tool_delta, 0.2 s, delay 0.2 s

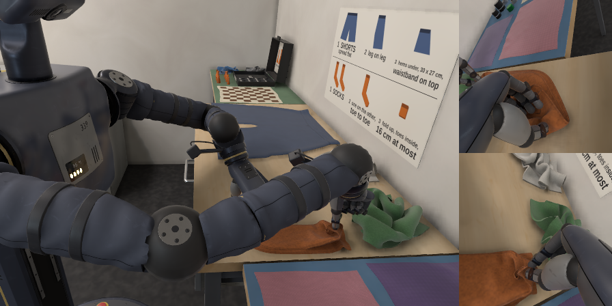R 259 433 542, 0 100 0, 57 0 82, 0, tips 14 39 125, 16 53 126, 6 45 63, -10 43 56, -22 42 51. L 56 461 579, 1 100 -1, -66 2 76, 21, tips 15 -28 124, 21 -63 125, 4 -64 125, -12 -64 122, -28 -67 110. Base. Camera 624, 2 45 89, 100 -4 0

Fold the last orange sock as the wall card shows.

R500501500t504533484i507467483m500500501r500500500l500500500 L500497505498500500487t500493500i500508500m500506501r500508500l501510500 B500500500
